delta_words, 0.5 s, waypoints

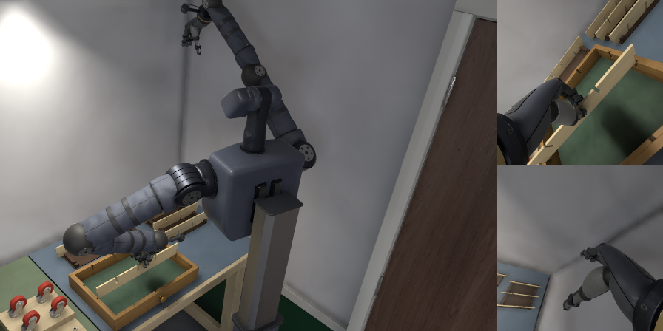R -168 485 1773, 0 100 0, -57 0 82, 96, tips 15 -12 123, 21 106 124, 4 106 125, -13 107 122, -28 104 102. L -250 1200 1297, -7 100 -2, 56 2 -83, 1, tips 15 -41 124, 21 -60 127, 5 -55 124, -9 -33 67, -20 -33 62. Base. Camera 1301, 6 49 87, 99 -12 0

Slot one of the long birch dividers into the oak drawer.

R right 0t500500500 L down 6 near 1 close 1t496487495i500504499m500508496r500500500l501500500 B500500500
